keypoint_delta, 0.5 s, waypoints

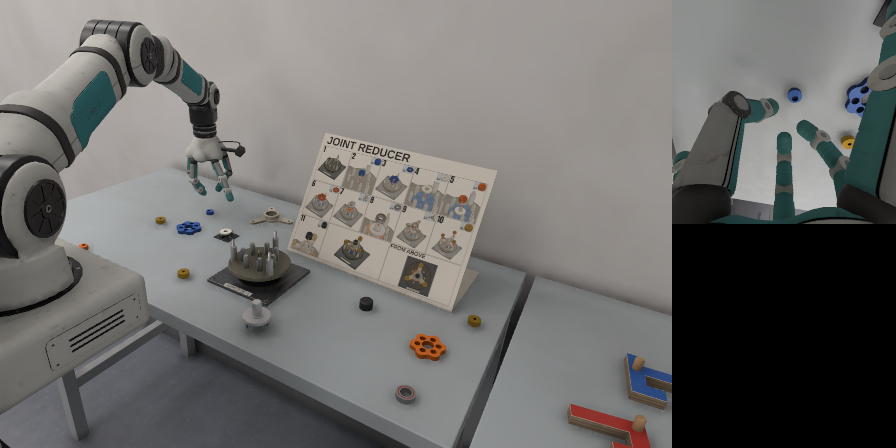R -322 492 1212, 1 100 3, -93 2 -37, 30, tips 0 -23 147, 112 -36 129, 14 18 146, -13 19 147, -113 -36 129. Base. Camera 565, 2 43 90, 100 -5 0

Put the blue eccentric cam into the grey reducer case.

R501561490504500488492498498t500500500i500500500m500500500r500500500l500500500 B500500500
